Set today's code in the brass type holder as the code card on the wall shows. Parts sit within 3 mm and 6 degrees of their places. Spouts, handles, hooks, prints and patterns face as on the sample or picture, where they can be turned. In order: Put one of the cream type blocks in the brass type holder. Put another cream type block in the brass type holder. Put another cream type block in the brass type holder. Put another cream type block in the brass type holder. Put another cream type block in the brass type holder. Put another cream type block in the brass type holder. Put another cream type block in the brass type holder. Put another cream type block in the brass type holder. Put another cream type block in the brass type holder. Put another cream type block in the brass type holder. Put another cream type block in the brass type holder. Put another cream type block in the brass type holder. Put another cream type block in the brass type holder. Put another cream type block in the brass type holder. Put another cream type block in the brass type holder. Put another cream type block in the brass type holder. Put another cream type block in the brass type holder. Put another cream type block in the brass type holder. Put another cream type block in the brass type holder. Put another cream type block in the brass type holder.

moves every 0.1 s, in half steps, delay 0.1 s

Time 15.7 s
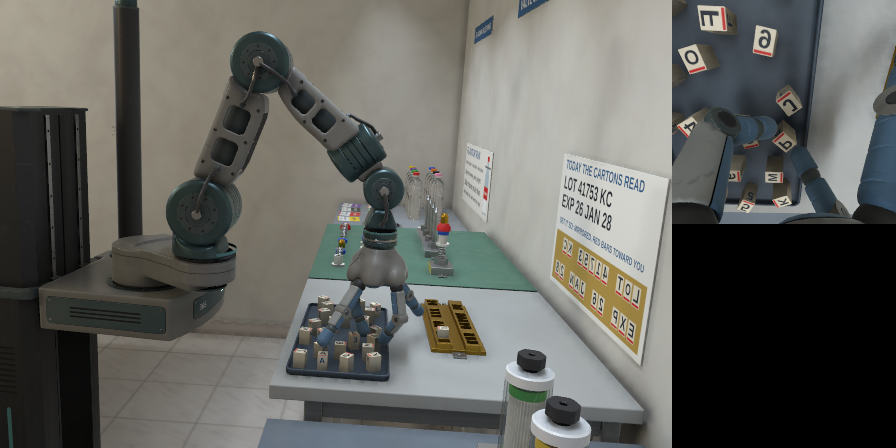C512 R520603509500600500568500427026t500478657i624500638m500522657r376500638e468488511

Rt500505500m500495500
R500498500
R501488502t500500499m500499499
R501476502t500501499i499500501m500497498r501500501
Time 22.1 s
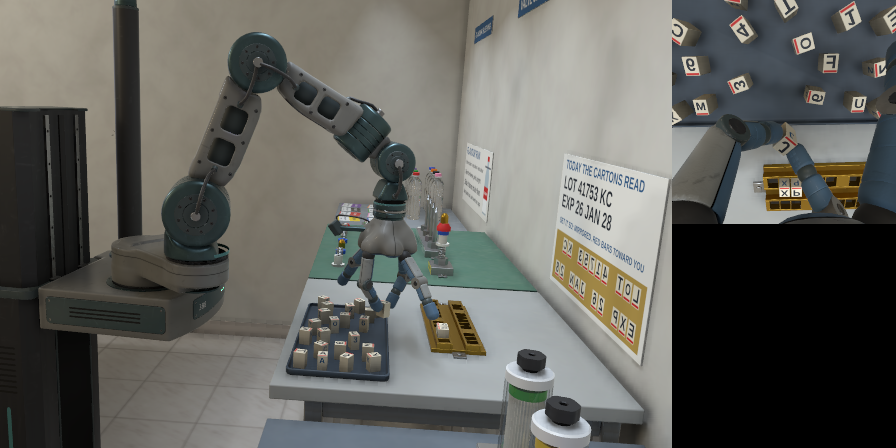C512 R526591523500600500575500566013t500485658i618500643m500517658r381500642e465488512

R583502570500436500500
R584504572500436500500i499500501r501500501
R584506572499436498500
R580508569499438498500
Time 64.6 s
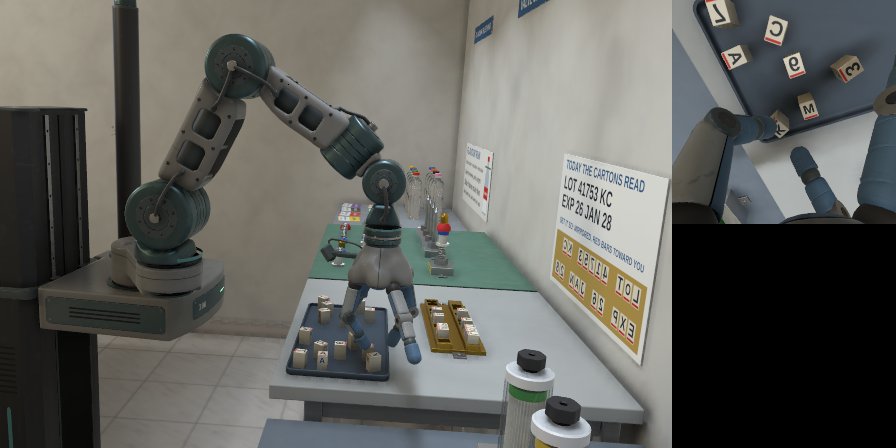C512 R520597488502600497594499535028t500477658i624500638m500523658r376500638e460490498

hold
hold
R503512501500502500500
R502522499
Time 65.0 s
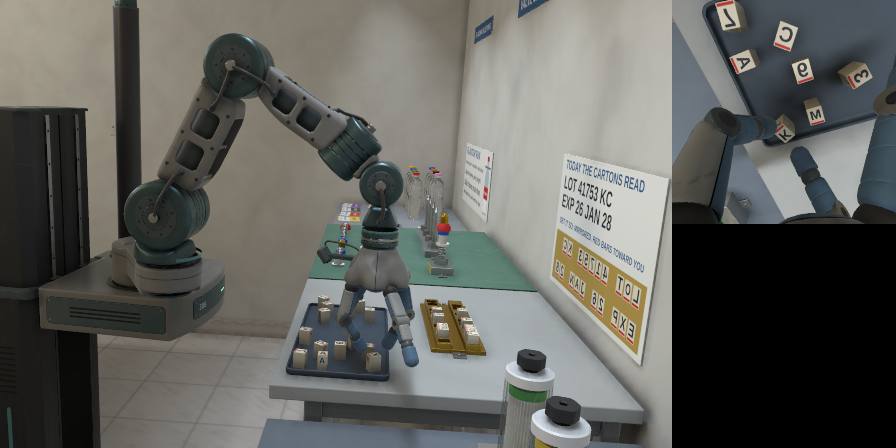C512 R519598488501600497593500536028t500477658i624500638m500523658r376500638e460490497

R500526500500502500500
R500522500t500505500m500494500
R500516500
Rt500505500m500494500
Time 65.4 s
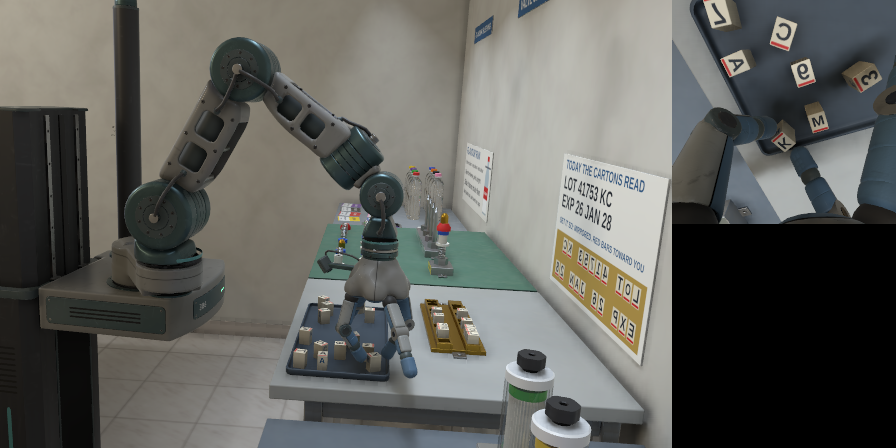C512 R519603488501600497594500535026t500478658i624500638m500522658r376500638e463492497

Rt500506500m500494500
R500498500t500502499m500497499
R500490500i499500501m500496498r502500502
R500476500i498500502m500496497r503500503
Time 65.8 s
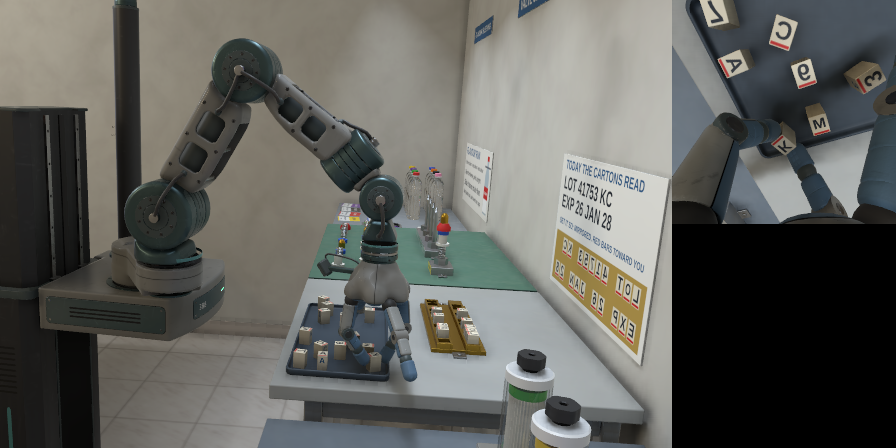C512 R519603488501600497594500535017t500482658i624500638m500518659r376500638e463492497

R500456500t500502499i497500503r504500503
R502446504m500497498r505500504
R514454520500504500500
R529470539500506500500
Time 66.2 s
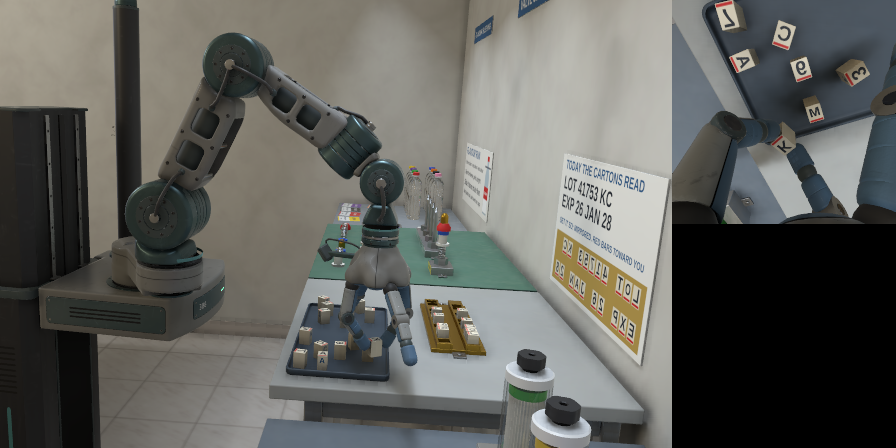C512 R519595488501600497594500535017t500481658i621500641m500517658r380500642e459490498

R549486569500510500500e531508525
R562494592500516500500
R568500602500518500500
R571502605500516500500
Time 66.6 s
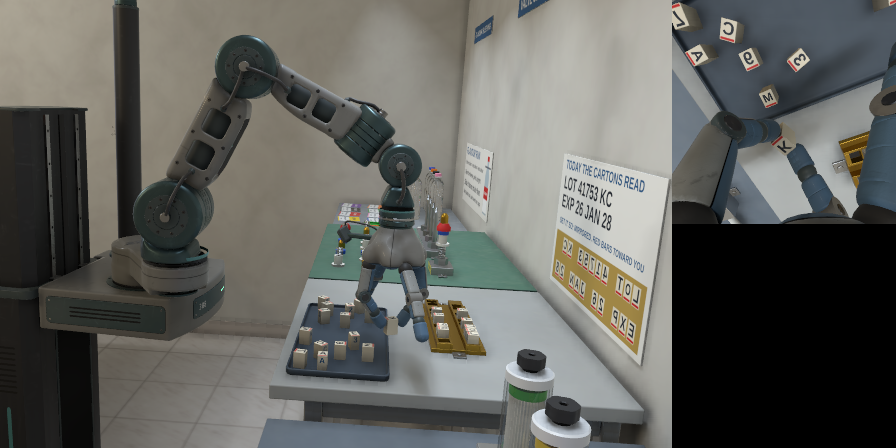C512 R528591501501600497596500528017t500481658i621500641m500517657r382500643e464491503

R571502603500516500500
R570502601502516499500
R570502601502516499500
R570502601500516500500
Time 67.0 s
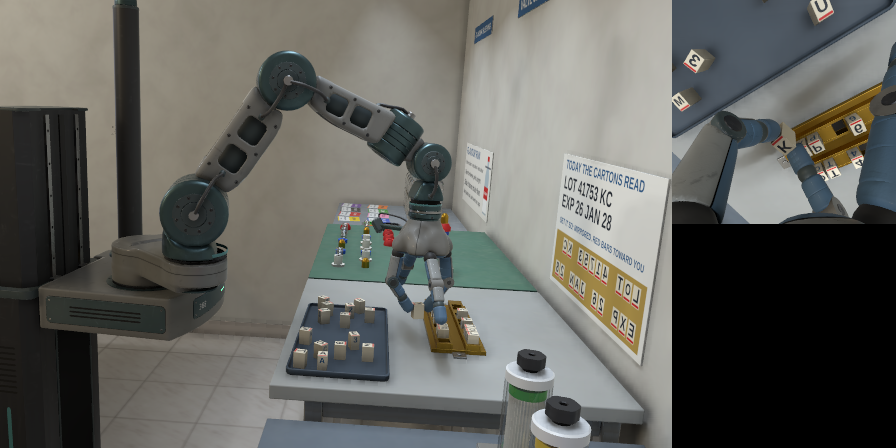C512 R543591523500600497599500516017t500481658i621500641m500517657r382500643e478495515

R571504603499518498500
R571506603499518498500
R571506603501516497500
R568506598501514497500
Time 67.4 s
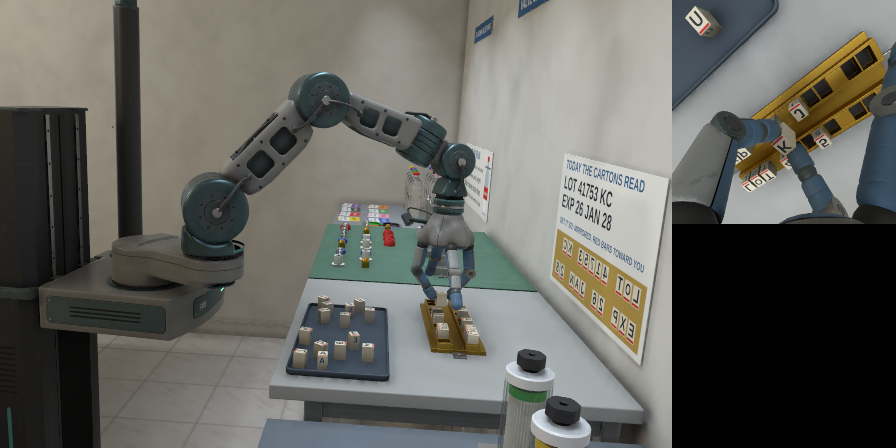C512 R558592544499600497600501503017t500481658i621500641m500517657r382500643e492503529

R552508575501512497500
R533510546500508500500
R516506519
R505502506
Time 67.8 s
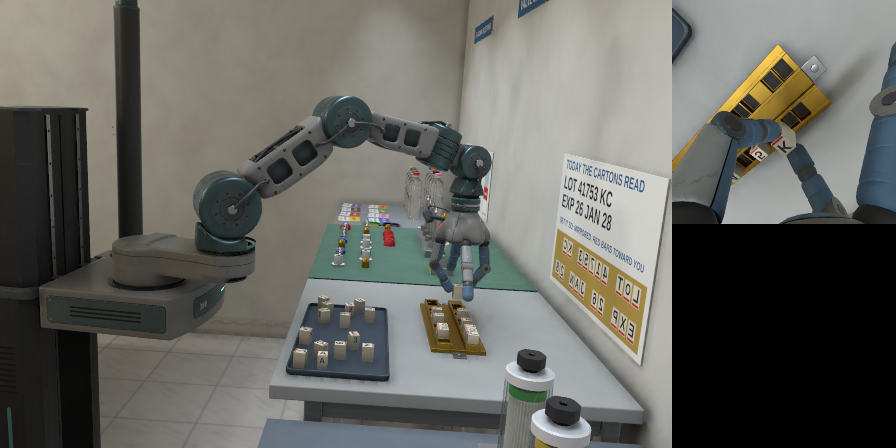C512 R569594560499600497600501494017t500481658i621500641m500517657r382500643e502511542

R500500500501500497500
hold
hold
R500516500e503512496
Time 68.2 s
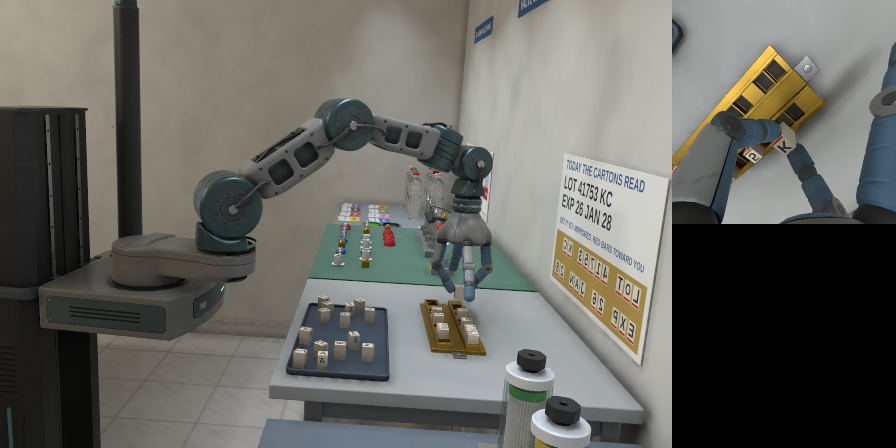C512 R569594561500600497600500493017t500481658i621500641m500517657r382500643e503512542

R500530500
R499532498
R500524500
R498520501
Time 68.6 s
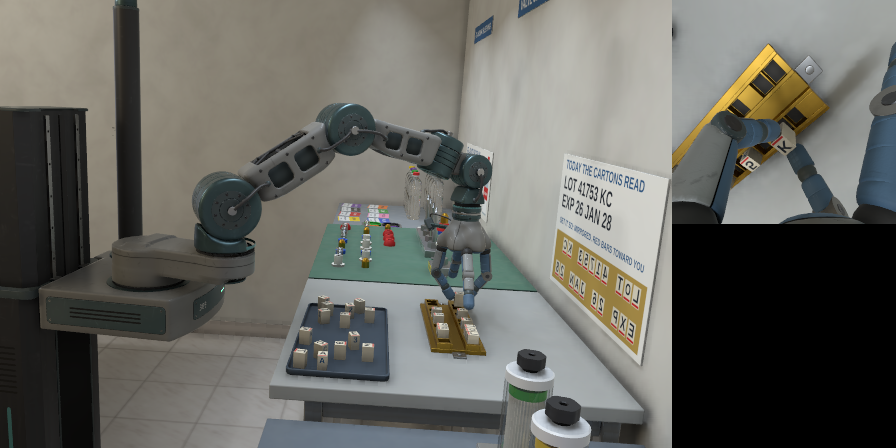C512 R569599561500600497600500493017t500481658i621500641m500517657r382500643e503514542

R500516500
R500510500500502500500
hold
hold
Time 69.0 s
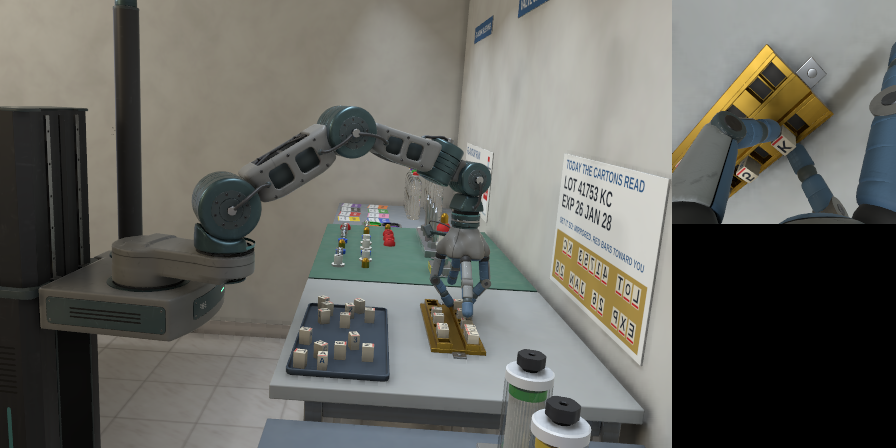C512 R569602561500600497600500493017t500481658i621500641m500517657r382500643e504515542

hold
R499498498t500501499m500499499
Rt500501500m500499500
R500498500t500498500m500502500
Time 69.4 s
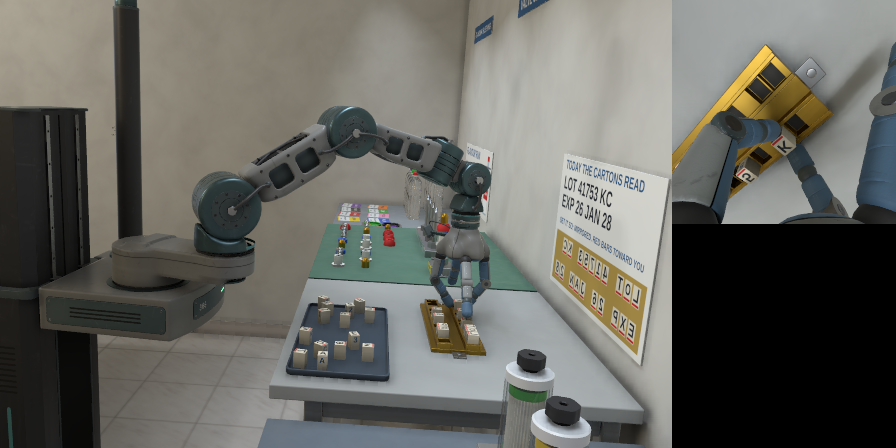C512 R569602561500600497600500492017t500481658i621500641m500518657r382500643e504515542

R500494500t500495500m500504500
R500476500m500504500
R497460499500502500500i501500499r498500499
R477462498500512500500i502500498m500502500r496500497
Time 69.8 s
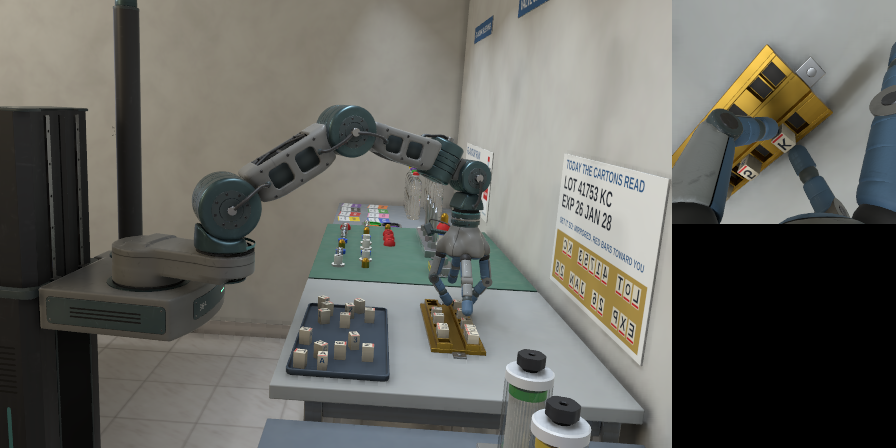C512 R569600561500600497600500493025t500478658i621500641m500521658r382500643e503514542

R447478498500524500500r495500496
R411490496500542500500t500501500i502500498
R383496495500556500500r498500498
R369500495501564502500r498500498
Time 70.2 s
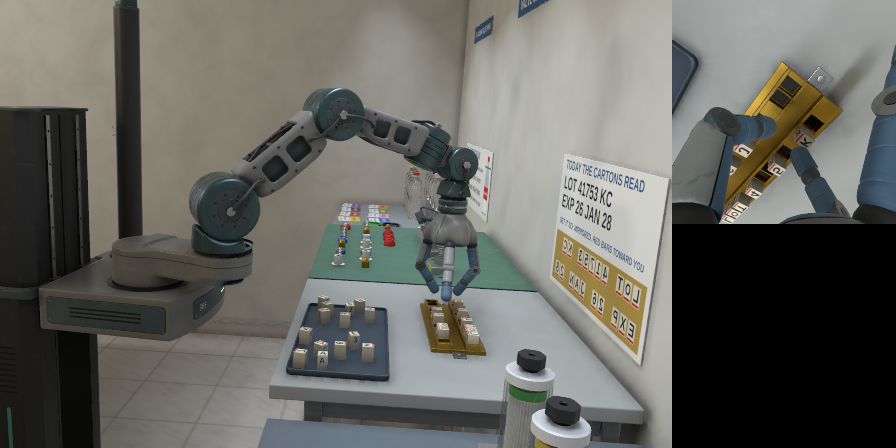C512 R559595561500600497597499475027t500477658i623500639m500523658r378500640e495506539

R367502494501566502500i501500499
R367504494501566502500
R371506494499562503500e423464467
R401510494499548503500
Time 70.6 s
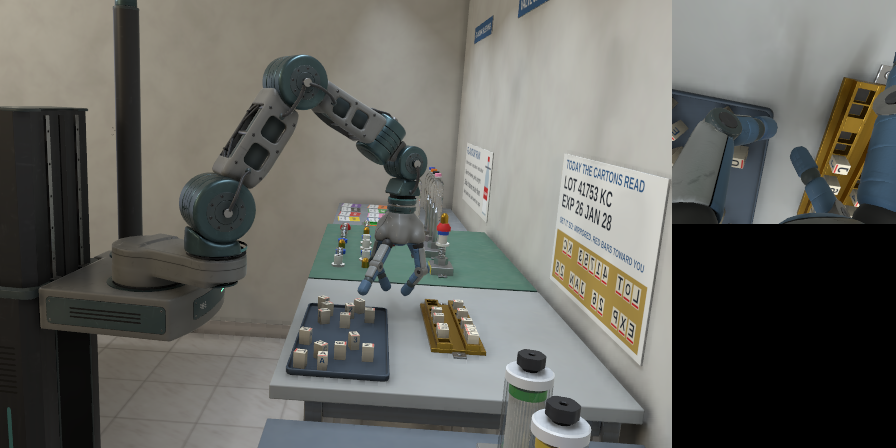C512 R535595560499600498579499439027t500477658i624500639m500523658r376500638e477493533

R437514496501530502500
R471512501501514502500
hold
R500500500
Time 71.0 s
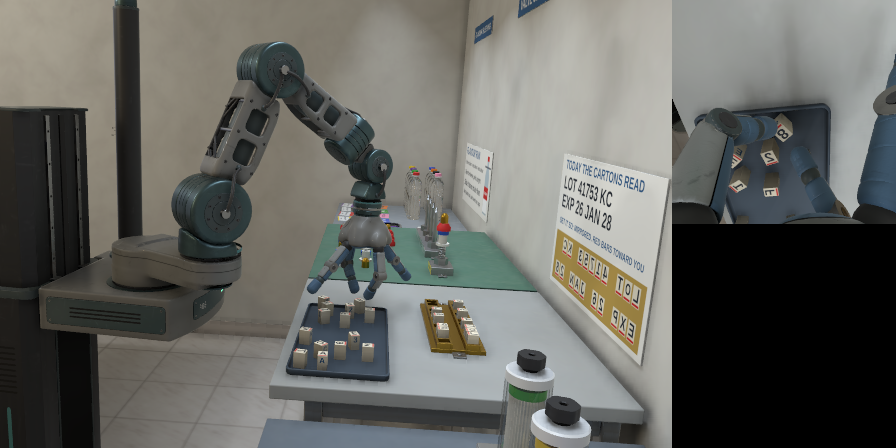C512 R517598559498600498557499418027t500477658i624500638m500523658r376500638e469489529

hold
hold
R498512501
R498522501
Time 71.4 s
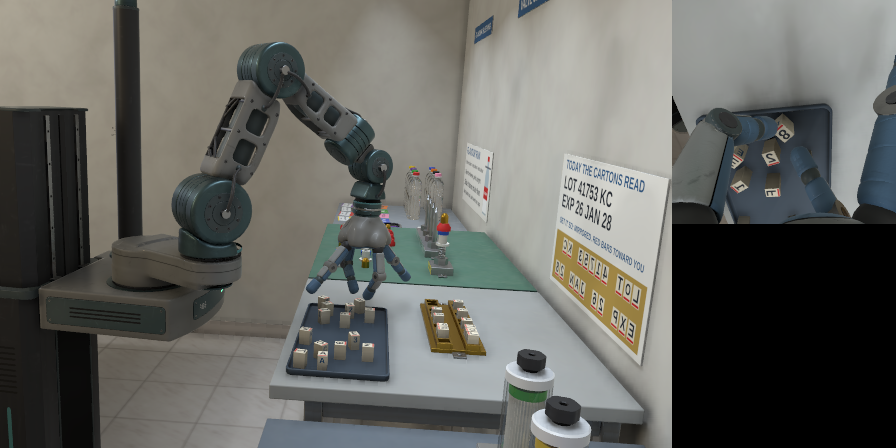C512 R516598559498600498556500417027t500477658i624500638m500523658r376500638e469490529

R500526500
R500522500t500505500m500495500
R500516500
Rt500505500m500495500
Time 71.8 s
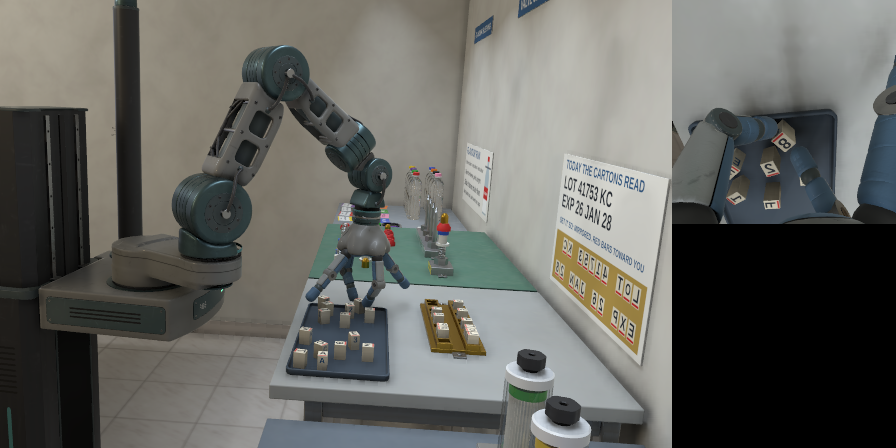C512 R516603559498600498556500417025t500478658i624500638m500522658r376500638e471491530

Rt500505500m500494500
R500498500t500502499m500497499
R500488500i498500501m500497498r502500502
R500476500i497500502r503500502
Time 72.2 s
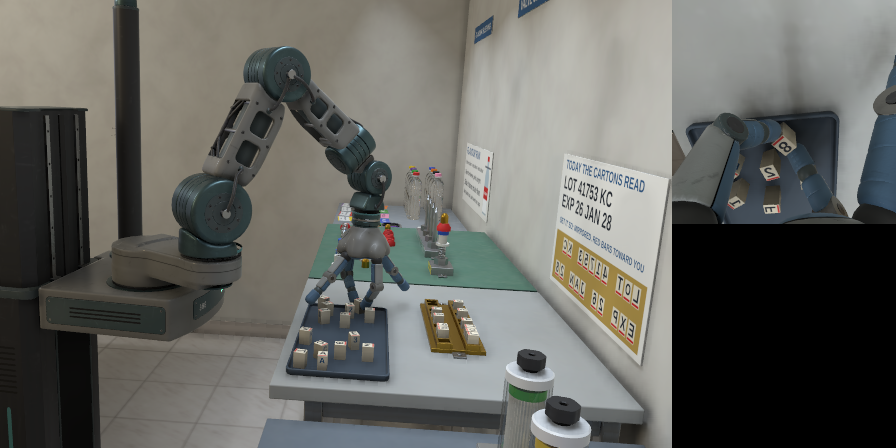C512 R516603559498600498556500417017t500483658i624500638m500518659r376500638e471491531

R500458500i496500503r503500503
R503446501501498502500i496500503r503500503
R518452504501488502500i498500502r504500504
R539470511500474500500i498500502r502500502
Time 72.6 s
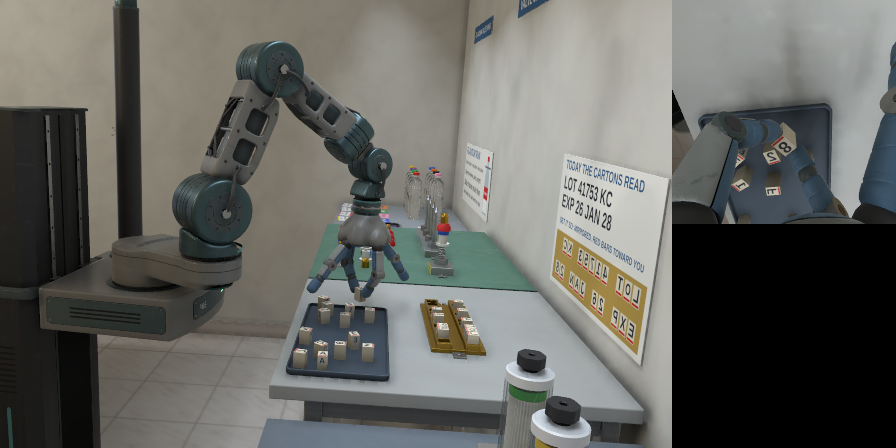C512 R516597559498600498556500417017t500482657i621500641m500518658r379500641e468489528

R569488521498458501500r500500499
R591496528498444501500i498500502r499500499
R601502531500436500500
R601504531502434499500
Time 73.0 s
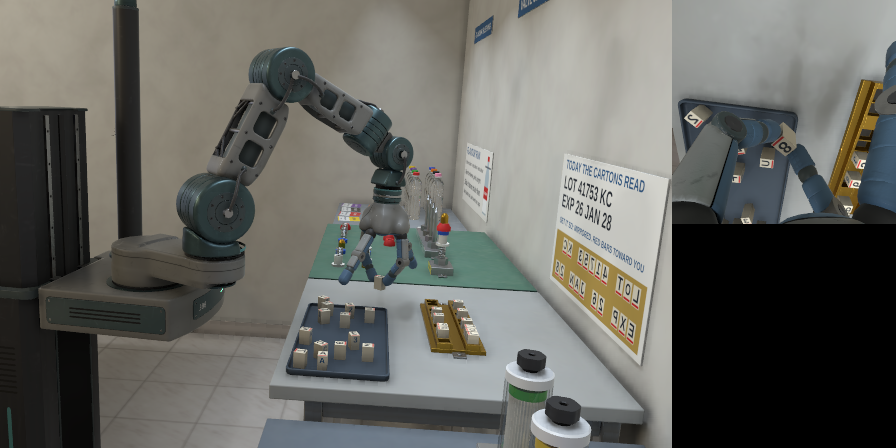C512 R529591563497600497578500437017t500482657i618500643m500518658r380500642e476492533

R601506531501434497500r501500501
R599510531499438498500r502500502
R575514525499452498500
R548514516501470497500r500500499
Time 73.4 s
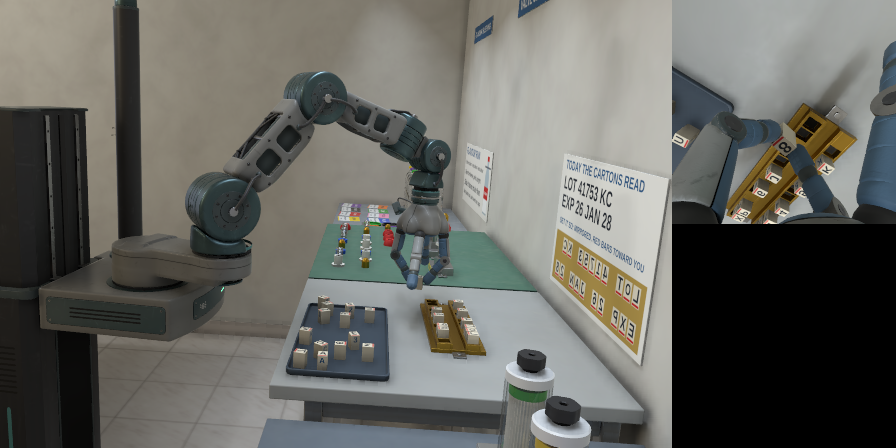C512 R548592569498600497597501474017t500482657i617500644m500518658r381500642e491502542

R522508507501486497500
hold
hold
hold
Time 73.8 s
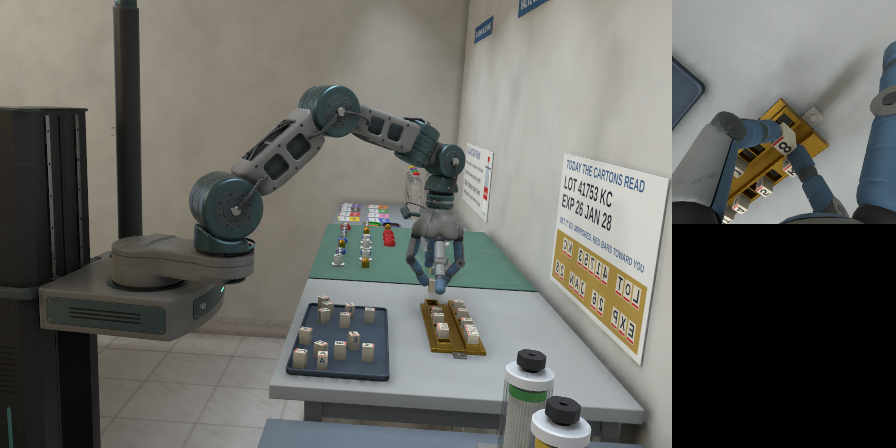C512 R557594571499600497600501494017t500482657i617500644m500518658r381500643e495506545

hold
hold
R500516500
R499530498
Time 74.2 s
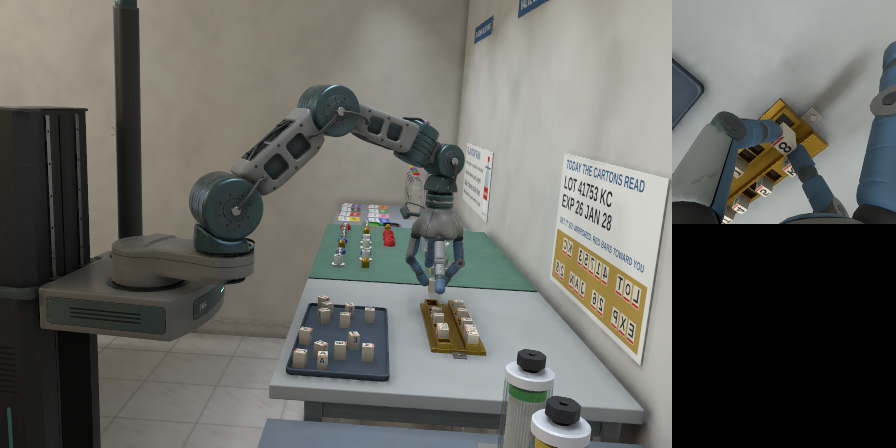C512 R557594571500600497600500493017t500482657i617500644m500518658r381500643e495506545

R499532498
R500526500
R500520500
R500516500
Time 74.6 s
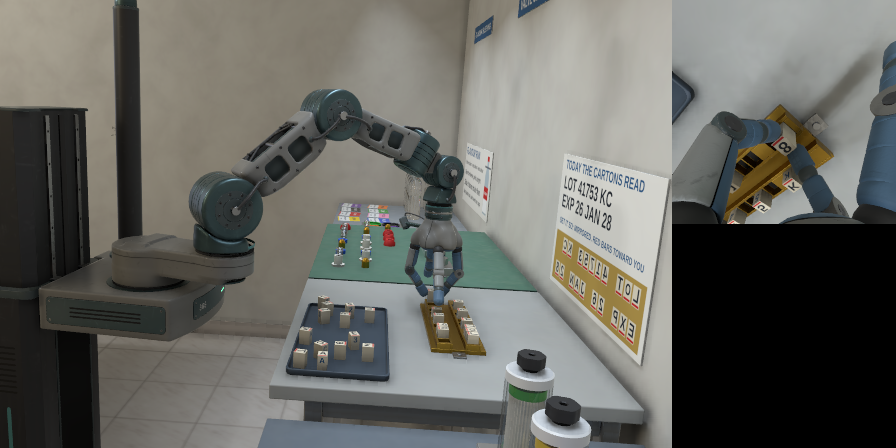C512 R557601571499600497600500493017t500482657i617500644m500518658r381500643e496508545

R500510500
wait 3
R500498500t500501500m500499500
Rt500501500m500499500
R500498500t500498500m500502500
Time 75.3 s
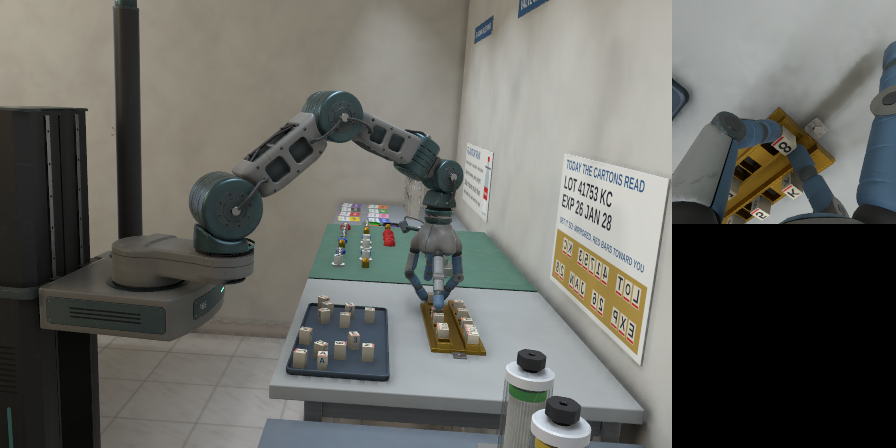C512 R557602571500600497600500493018t500482658i617500644m500519658r381500643e497509546

R500494500t500496500m500504500
R500476500
R496460497500498500500t500497500i502500498r499500499
R478462493500492500500i504500496r497500497
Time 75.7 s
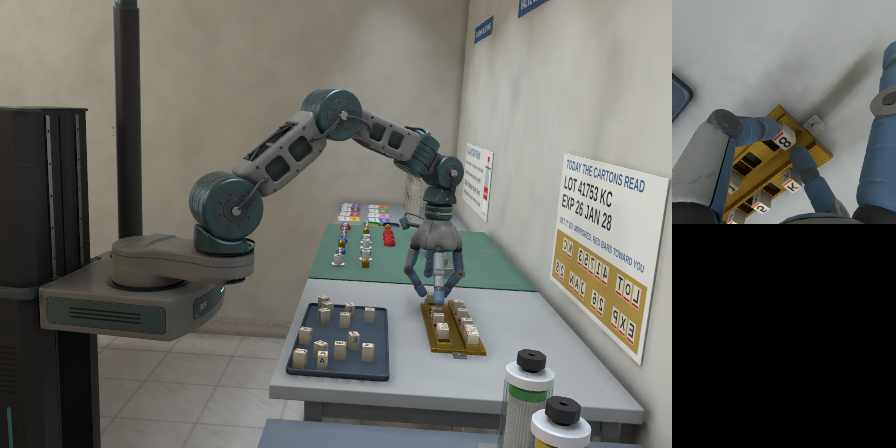C512 R557599571500600497600500493025t500478658i617500644m500522658r381500643e496508545

R456476484500484500500i505500495r496500497e464474473
R424488474500474500500i505500496r496500497
R399496464500466500500
R386500461500462500500
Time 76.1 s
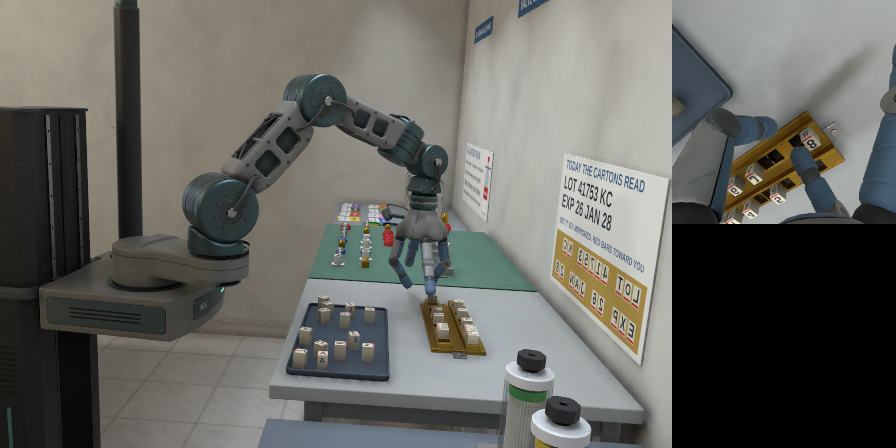C512 R545595567501600497600499508027t500477658i623500639m500523658r377500639e488501540

R386502461499460503500i501500499r499500499
R385502460499460503500
R385504460499460503500
R386504461501462502500
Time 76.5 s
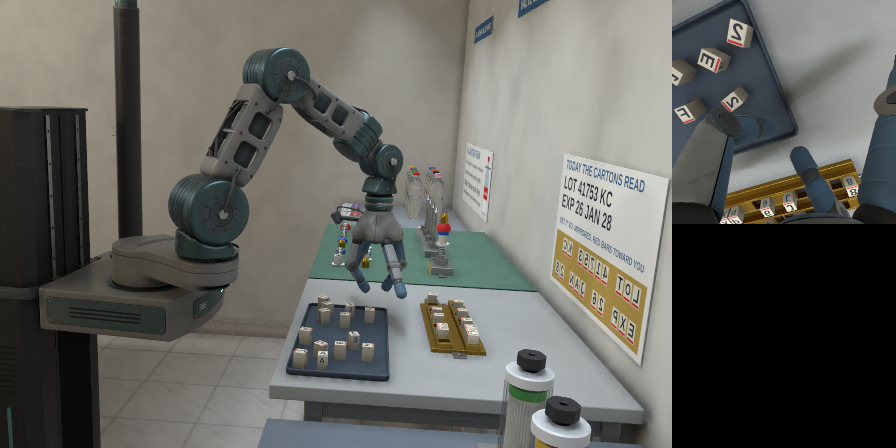C512 R521595559502600497593499536027t500477658i624500638m500523658r376500639e471492530

R392508463501462502500
R416510471499472503500
R446512482499482503500
R477508494
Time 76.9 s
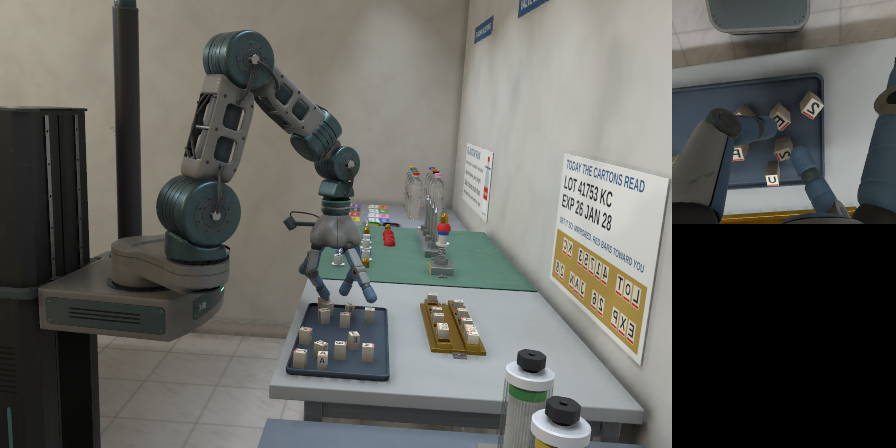C512 R501597552503600498582499557027t500477658i624500638m500523658r376500638e456486520

hold
hold
hold
R500512500
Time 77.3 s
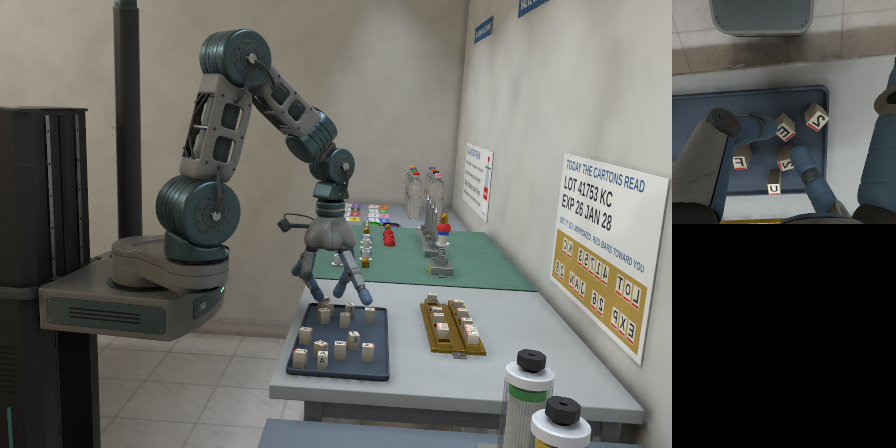C512 R499598552502600498581500559027t500477658i624500638m500523658r376500638e455486519

R500524500
R500528500
R500522500t500506500m500494500
R500514500
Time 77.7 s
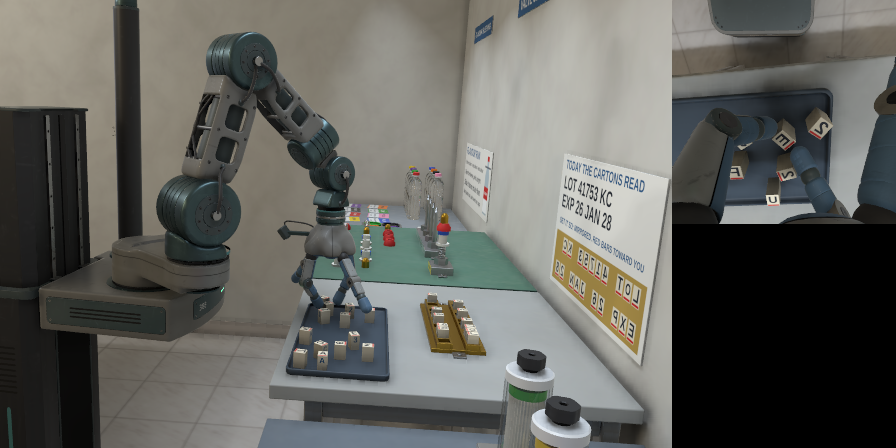C512 R499602552502600498581500558026t500477658i624500638m500523658r376500638e457487521

R500506500t500506500m500494500
Rt500501499m500494499
R500498500500498500500t500503499i499500501m500496498r501500500
R500490500i498500502r502500502
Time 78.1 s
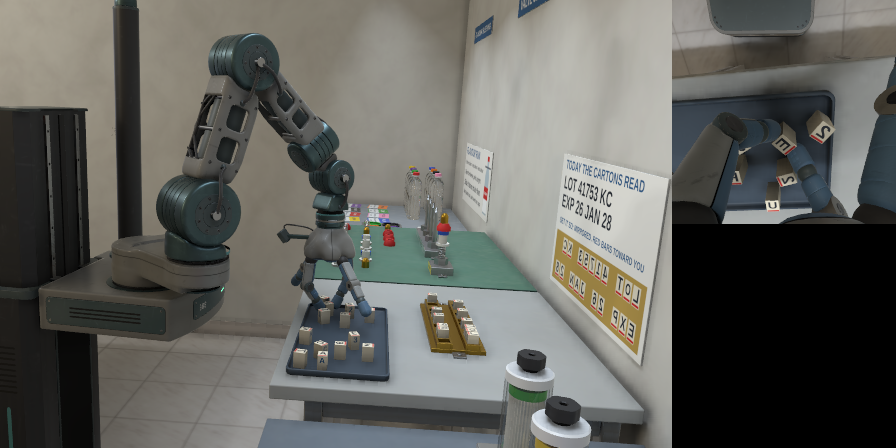C512 R499603552502600498581500559017t500482658i624500638m500518659r376500638e458487522

R500476500t500503499i497500503r503500503
R500458500r505500504
R502446499500498500500
R513452491500482500500
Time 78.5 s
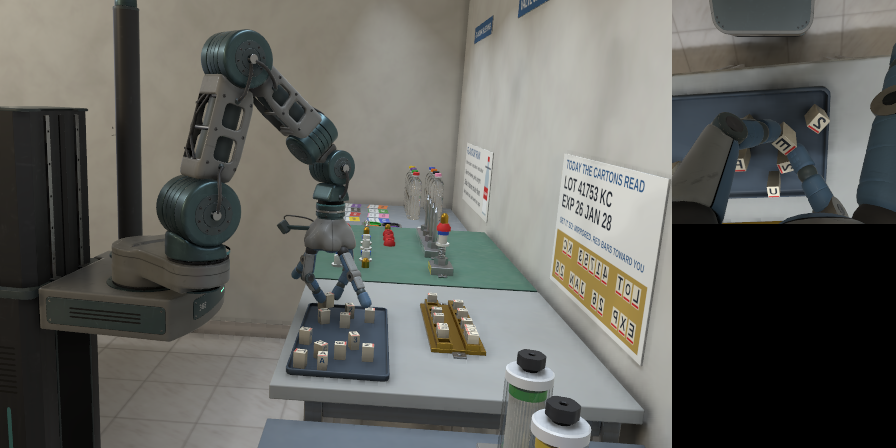C512 R499597552502600498581500559017t500482658i621500641m500518658r380500642e455486520

R530470480500462500500
R552486465500436500500i499500501r501500501
R566496453498414501500
R574500447498404501500
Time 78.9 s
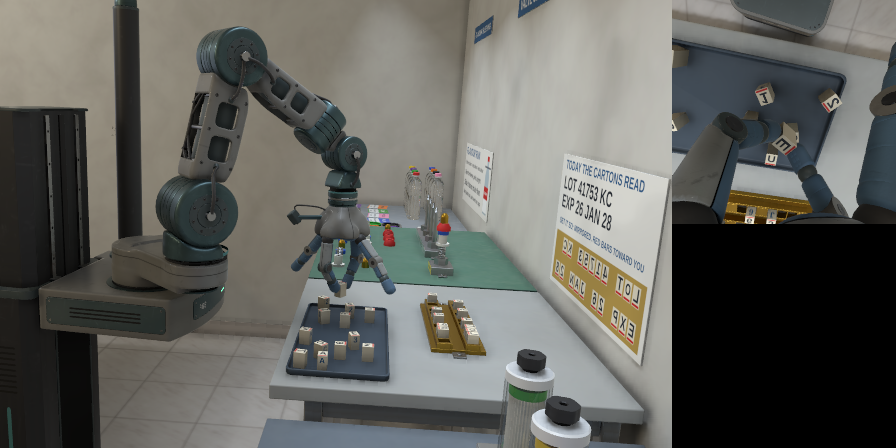C512 R507591547502600499556500583017t500482658i621500641m500518658r382500643e454486516

R577502448499402498500
R577502448501402497500
R575502448499400498500
R575502448499400498500
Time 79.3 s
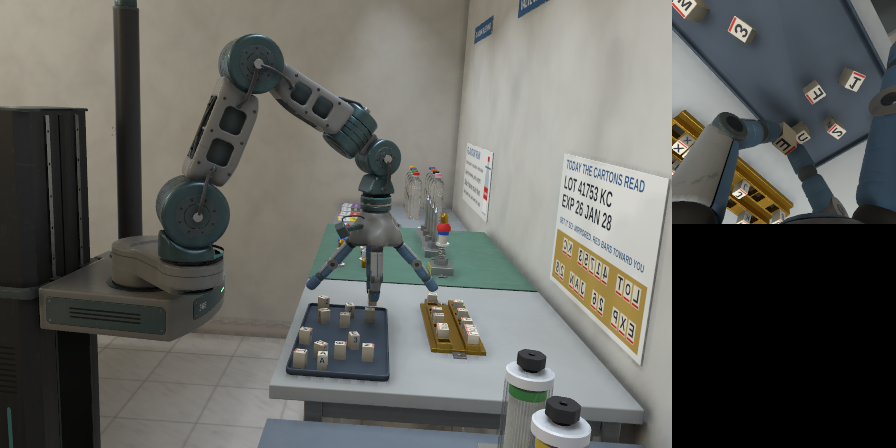C512 R523591535503600501488500599017t500482658i620500642m500518658r383500644e462488515

R575502448499402498500e546530481
R576504446499402498500
R576506446502402499500
R577506449502400499500
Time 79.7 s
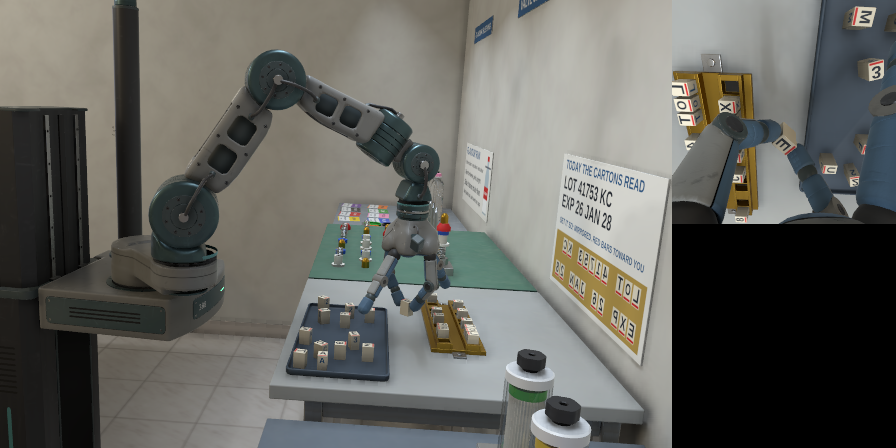C512 R539592524502600502425500566017t500482658i620500642m500518658r383500644e472494512

R572508452499404498500
R554508461499428498500
R535510476499454498500
R517506489501478497500
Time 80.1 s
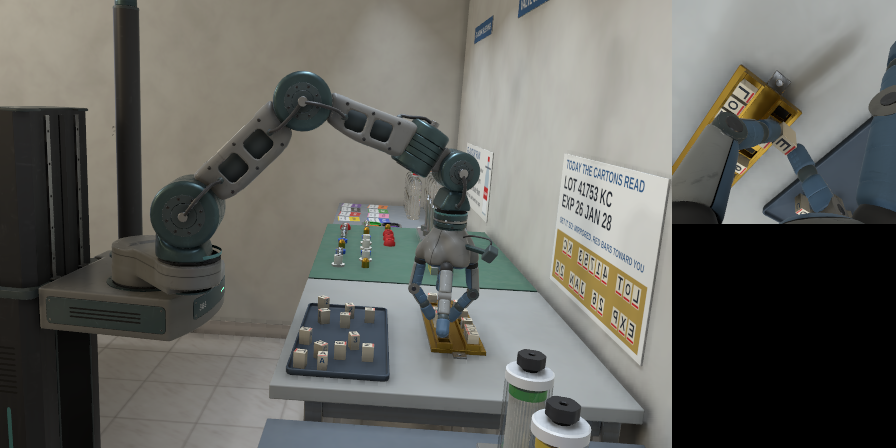C512 R552594515499600503401499513017t500482658i620500642m500518658r383500644e484502508

hold
R500500500499500498500
hold
hold
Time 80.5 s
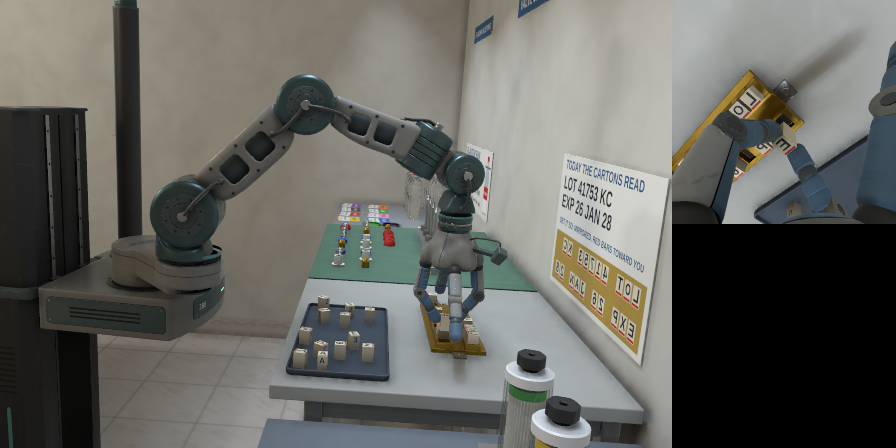C512 R553594514500600503400500507017t500482658i620500642m500518658r383500644e486504508

hold
R498514501
R498528501500498500500
R498532501
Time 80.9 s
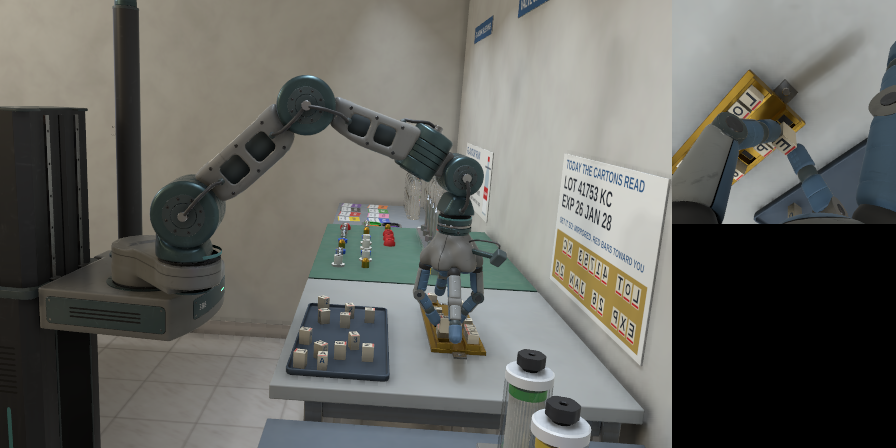C512 R553596514500600503400500506017t500482658i620500642m500518658r383500644e486504508

R500526500
R500520500
R500516500
R500510500
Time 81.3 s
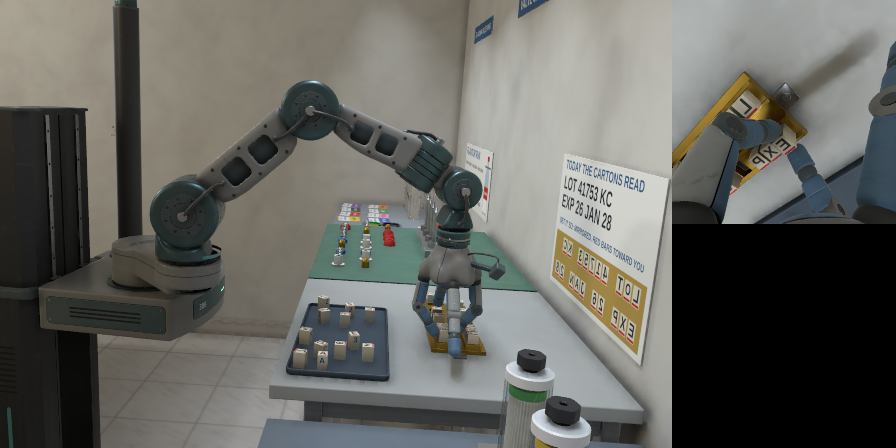C512 R553602514500600503400500506017t500482658i620500642m500518658r383500644e488506508

hold
hold
Rm500497499
R500498500t500501500m500499500
Rt500499500m500501500
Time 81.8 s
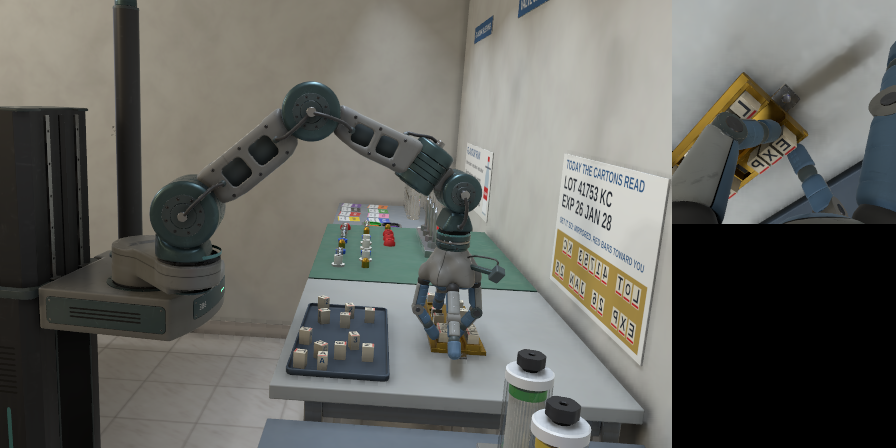C512 R553602514500600503400500506017t500482658i620500642m500518658r383500644e488506508

R500494500t500497500m500503500
R500478500t500495500m500505500
R497460499500502500500
R478462493500508500500t500497500i502500498m500502500r497500497
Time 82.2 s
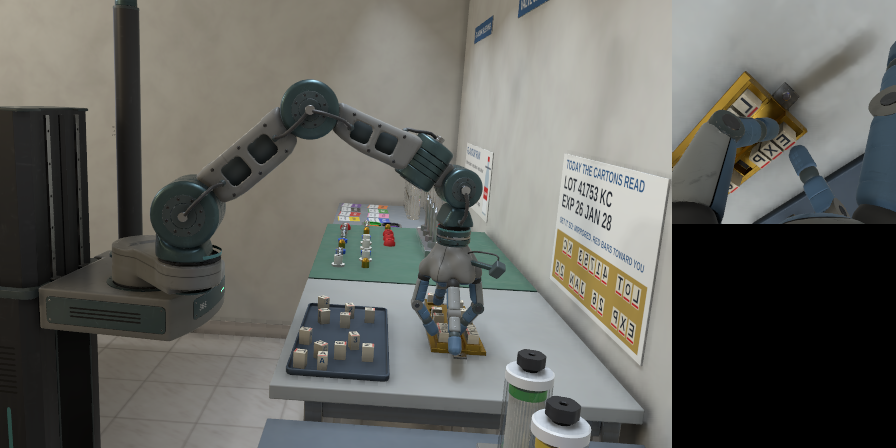C512 R553600514500600503400500506023t500480658i620500642m500521658r383500644e487505508

R455476487500514500500i503500497m500500499r495500496
R426490477500526500500i503500497r494500495
R401496469501534502500
R389500467501538502500
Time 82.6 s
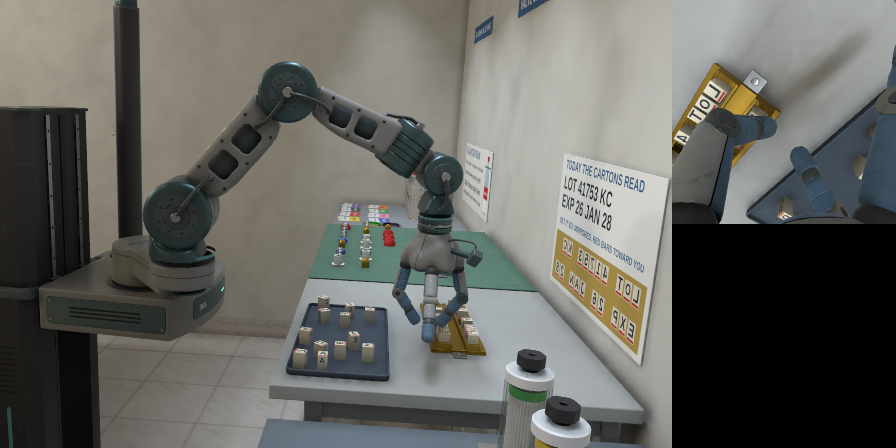C512 R542595511501600503402501520027t500477658i623500639m500523658r378500640e478499506

R388500465501540502500i501500499
R389502467500540500500r499500499
R389504467500538500500
R387506468501538502500
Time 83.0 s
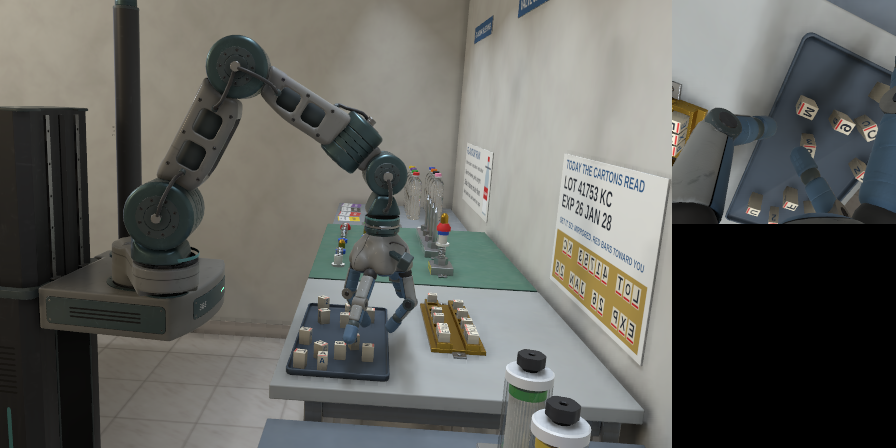C512 R518595504503600503412501547027t500477658i624500638m500523657r377500639e459490501

R392508468501536502500
R418510475499528503500
R447510484499518503500
R478508493
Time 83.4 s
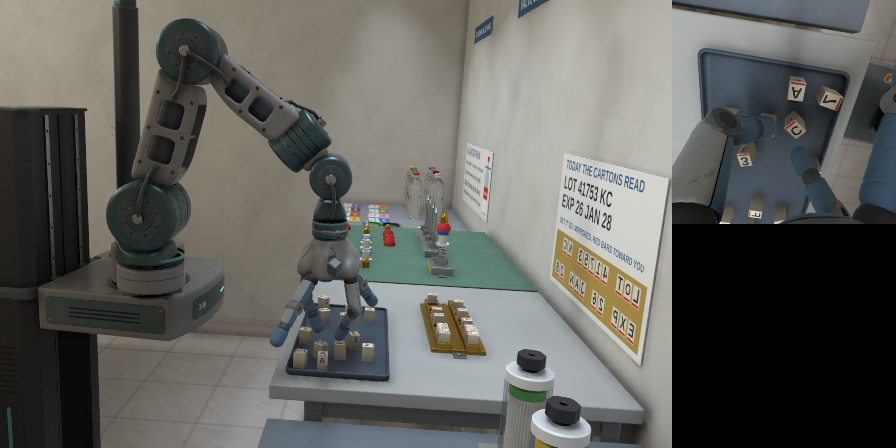C512 R498597498503600502425501566027t500477658i624500638m500523657r376500638e442486498

R494504496501502502500
hold
hold
hold
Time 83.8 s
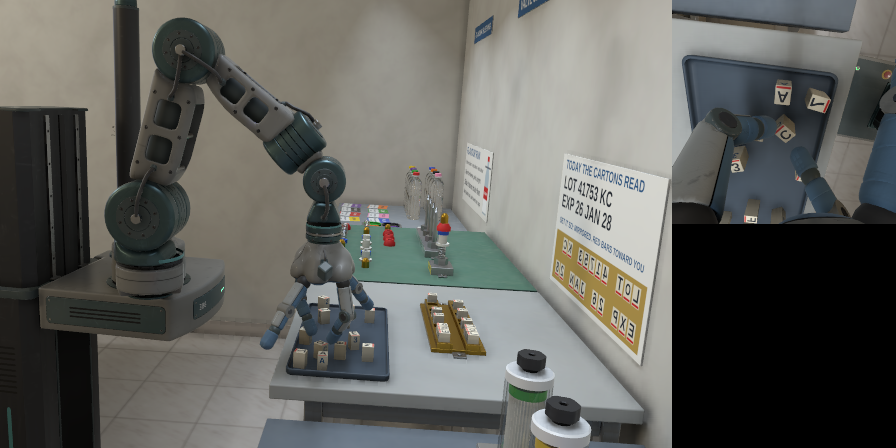C512 R497598497502600502427500568027t500477658i624500638m500523657r376500638e440486497

R501510502
R499522503e512510496
R500528500
R499524498t500506500m500495500
